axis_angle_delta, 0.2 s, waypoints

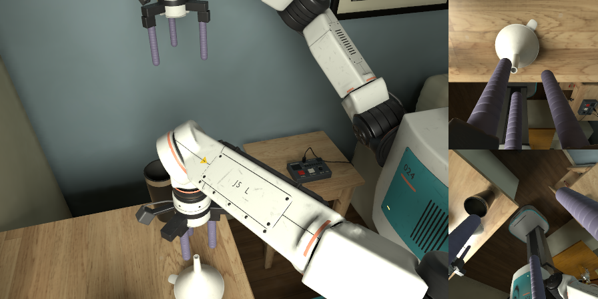R 543 -460 394, 0 0 -100, 0 -100 0, 116. L 589 -80 151, 0 0 -100, 23 -97 0, 50. Camera 639 335 740, -20 -75 -64, -97 26 0

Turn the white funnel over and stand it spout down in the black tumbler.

right position: 0.0 0.0 0.0; rotation: -0.64 -0.77 -0.06 0.1
left position: 0.3 1.4 -2.5; rotation: 0.26 -0.03 0.97 2.1
